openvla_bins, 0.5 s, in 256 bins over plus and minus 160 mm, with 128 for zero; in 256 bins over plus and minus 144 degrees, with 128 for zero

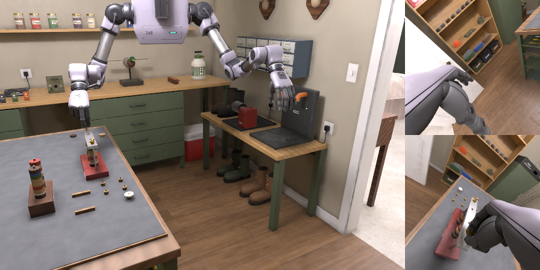R -482 -48 1236, 0 94 35, 30 34 -89, 5, tips 16 35 124, 21 55 125, 5 56 125, -12 43 56, -28 40 51. L 312 -128 1252, 0 93 36, -21 -35 91, 96, tips 15 12 123, 26 -105 124, 5 -106 125, -16 -106 122, -40 -102 103. Base. Camera 584, 0 -93 -36

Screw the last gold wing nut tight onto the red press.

129 126 127 128 128 128 0 128 128 128 128 128 128 128 128 128 128 128 128 128 128 128 128 128 128 128 128 128 255 128 128 128 128 128 128 128 128 128 128 128 128 128 128 128 128 128 128
